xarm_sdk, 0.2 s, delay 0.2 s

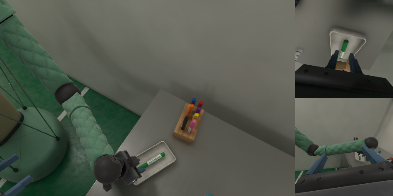R 598 -192 247, 33 94 -7, 88 -28 38, 110. L 893 25 58, 30 47 -83, -84 53 0, 33. Camera 1003 -213 990, -20 49 -85, 90 44 4
right.set_servo_cartesian([597.7, -192.5, 246.9, 100.2, -67.3, 151.1])
right.set_gripper_position(850)
left.set_servo_cartesian([893.3, 24.9, 58.1, -179.8, 34.2, -122.2])
left.set_gripper_position(255)

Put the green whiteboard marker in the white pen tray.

right.set_servo_cartesian([597.6, -192.6, 246.7, 100.3, -67.2, 151.0])
left.set_servo_cartesian([885.6, 12.9, 123.7, -180.0, 48.7, -122.0])
